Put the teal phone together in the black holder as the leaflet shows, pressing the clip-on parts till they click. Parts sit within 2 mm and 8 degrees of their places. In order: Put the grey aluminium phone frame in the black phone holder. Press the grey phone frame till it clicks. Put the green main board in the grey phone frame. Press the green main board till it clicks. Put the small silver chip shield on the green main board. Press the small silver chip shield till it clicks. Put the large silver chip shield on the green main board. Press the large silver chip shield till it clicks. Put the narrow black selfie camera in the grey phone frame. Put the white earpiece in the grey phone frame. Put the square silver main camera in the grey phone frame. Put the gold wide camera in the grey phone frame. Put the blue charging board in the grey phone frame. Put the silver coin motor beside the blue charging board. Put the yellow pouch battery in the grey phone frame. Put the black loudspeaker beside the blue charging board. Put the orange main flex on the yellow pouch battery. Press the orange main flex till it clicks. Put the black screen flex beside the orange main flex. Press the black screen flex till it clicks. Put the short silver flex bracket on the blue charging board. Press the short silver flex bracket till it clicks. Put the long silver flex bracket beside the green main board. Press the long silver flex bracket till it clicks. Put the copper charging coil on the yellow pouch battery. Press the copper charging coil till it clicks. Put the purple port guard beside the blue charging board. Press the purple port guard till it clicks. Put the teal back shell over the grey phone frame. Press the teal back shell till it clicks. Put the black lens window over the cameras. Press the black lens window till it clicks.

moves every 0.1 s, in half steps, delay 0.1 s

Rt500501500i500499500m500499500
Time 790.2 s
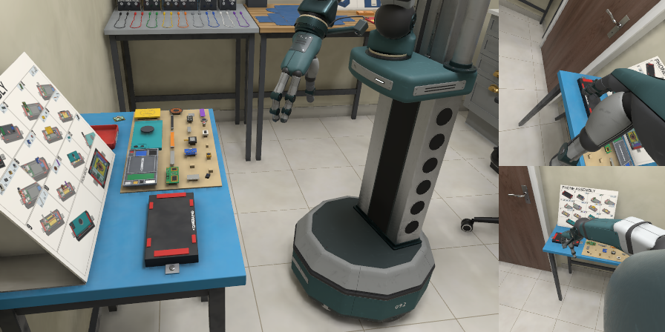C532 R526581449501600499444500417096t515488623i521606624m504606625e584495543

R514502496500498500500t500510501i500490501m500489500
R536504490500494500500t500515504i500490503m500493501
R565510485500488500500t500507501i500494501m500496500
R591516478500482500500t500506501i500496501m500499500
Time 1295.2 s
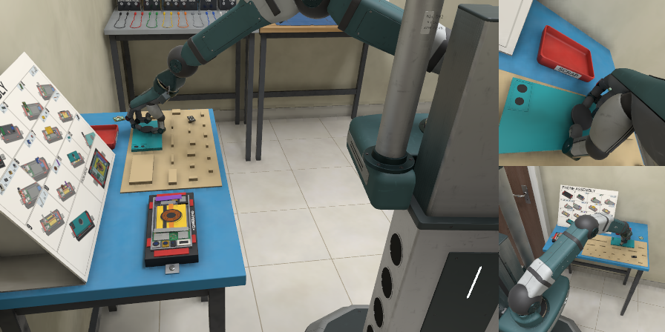C532 R434629508500600500406500534018t517523607i517568608m506544569e534533476

R500496500
R500482500t500504499m500500497
R504466501
R525456506500502500500
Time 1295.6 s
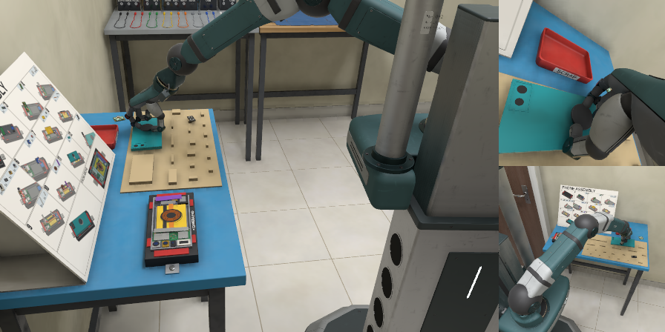C532 R434627508500600500406500534018t517523607i517568608m506544565e535532476

R549456511500504500500m500501498
R574466517500506500500
R592482520500508500500
R597490524500510500500
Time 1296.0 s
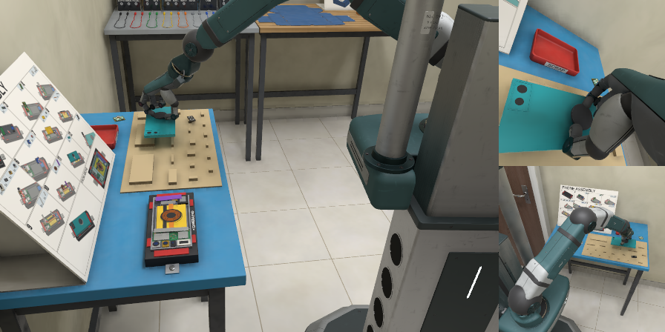C532 R446619511499600500407499538018t517523607i517568608m506545563e541520475

R593490523499510497500
R579492520499508497500
R560494515499506497500
R534498511
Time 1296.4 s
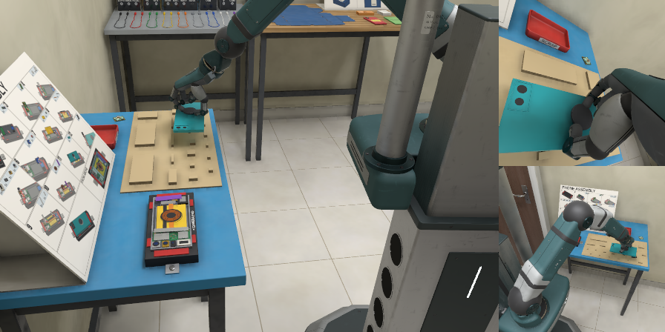C532 R464618515499600500410499544018t517523607i517568608m506545563e551509476

R513500504500502500500
R501500503
hold
hold
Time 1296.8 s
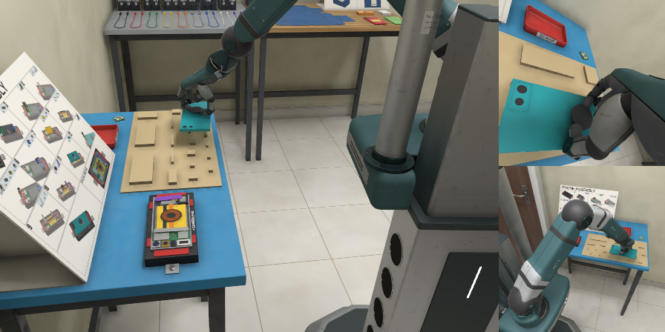C532 R467618516499600500411499545018t517523607i517568608m506545563e554507476

hold
B498500500
B490500501
B479500503
B468500505
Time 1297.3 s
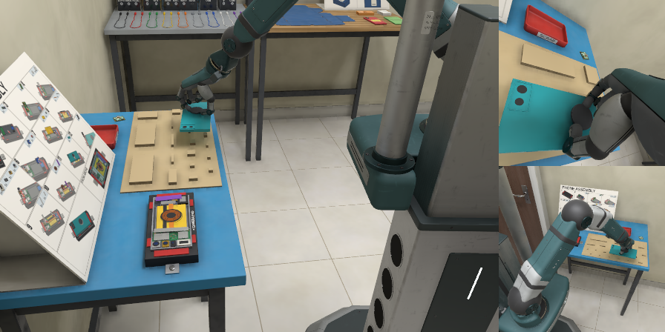C532 R467618515500600500411500545018t517523607i517568608m506545563e553507475

B458500507
B450500508
B442499509
B437499510
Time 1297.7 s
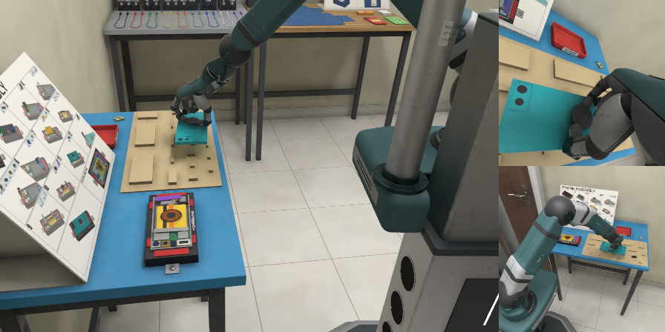C532 R466618496500600500410500544018t517523607i517568608m506545563e553507457

B433499509
B432499508
B432499508
B434499508
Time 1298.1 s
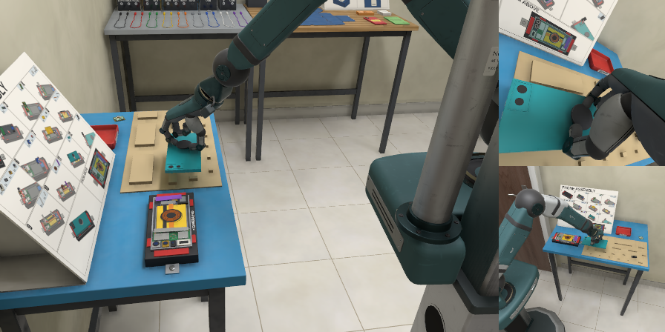C532 R465618463500600500409500541018t517523607i517568608m506545563e553507428

B438499508
B444500507
B451500505
B460500505
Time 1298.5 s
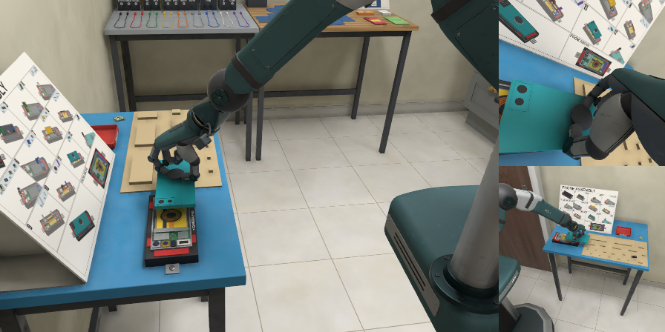C532 R466617433500600500408499539018t517523607i517568608m506545563e555507400

B470500505
B481500503
hold
hold
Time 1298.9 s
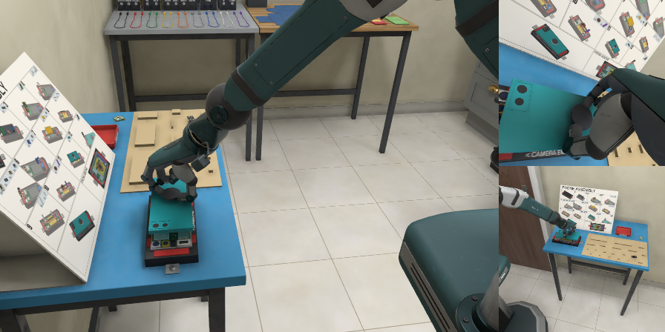C532 R466617418500600500407499538018t517523607i517568608m506545563e555507386

hold
R501514490500498500500 B499500500
R500526481
R500528485500498500500
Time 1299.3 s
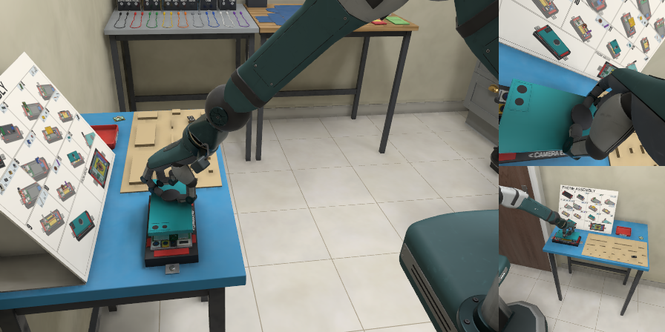C532 R466619417500600500407500537018t517523607i517568608m506545563e555507385

R500520494
hold
hold
Rt499504498
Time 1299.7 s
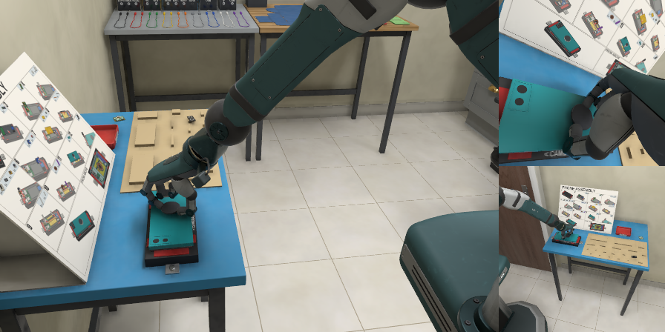C532 R466623415500600500407500536018t517523607i517568608m506545563e553509385

hold
hold
R501500503
R501502504
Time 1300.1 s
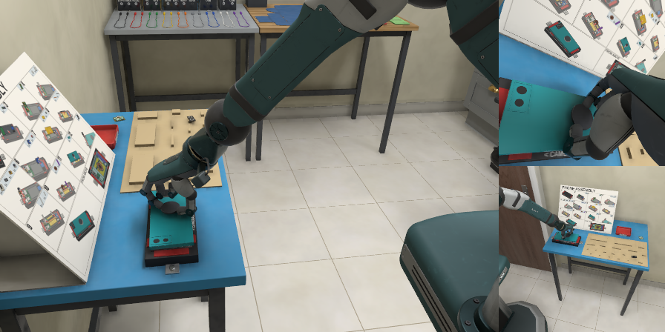C532 R466623415500600500407500536018t517523607i517568608m506545563e553509385

R501504504
R500506500
R500504500
R500502500
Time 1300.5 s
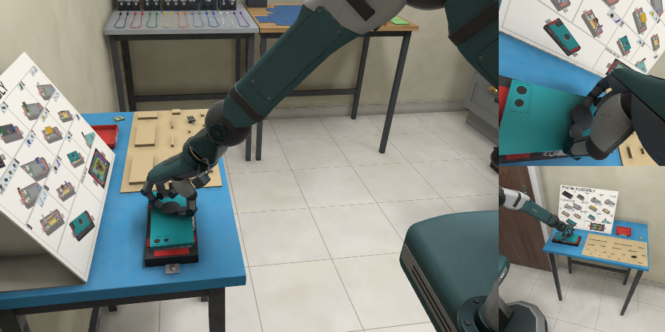C532 R466624416500600500407500536018t516523607i517568608m506545563e553510386

hold
hold
Ri501495499
Rt500501500i500498500
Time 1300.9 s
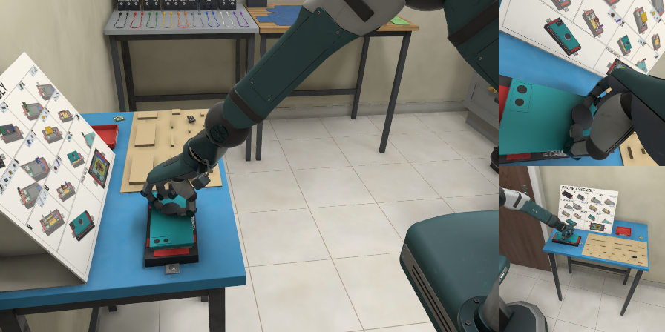C532 R466624416500600500407500536018t516523607i517568608m506545563e552510386

Rt500499500i500501500
Rt500496500i500503499
Rt499495500i500504499
hold
